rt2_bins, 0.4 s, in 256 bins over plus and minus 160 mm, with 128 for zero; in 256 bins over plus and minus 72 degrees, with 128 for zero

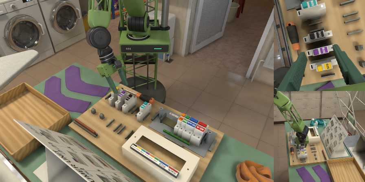R 742 -53 129, 23 33 -91, 82 -57 0, 58. Base. Camera 1437 63 720, -75 -5 -66, -4 100 -3

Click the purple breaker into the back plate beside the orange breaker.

0 128 127 105 128 128 128 114 128 128 128
